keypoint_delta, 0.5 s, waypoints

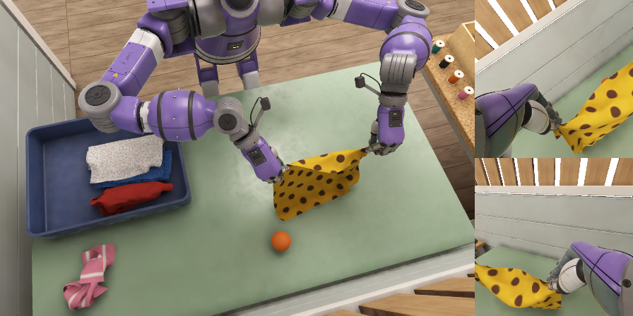R 126 784 283, 52 85 12, 29 -3 -96, 0, tips 13 42 124, 20 49 125, 2 48 126, -13 47 121. L 372 794 346, -4 99 -10, -12 9 99, 0, tips 13 -46 124, 23 -51 126, 3 -49 127, -12 -47 121. Base. Camera 1040, 1 93 37, 100 -1 0

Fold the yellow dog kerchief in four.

R486526532497502501499501501t505525489i499485494m502491495r500500500 L488527531496499503494499503t505474487i496519491m502511494r500500500 B500500500
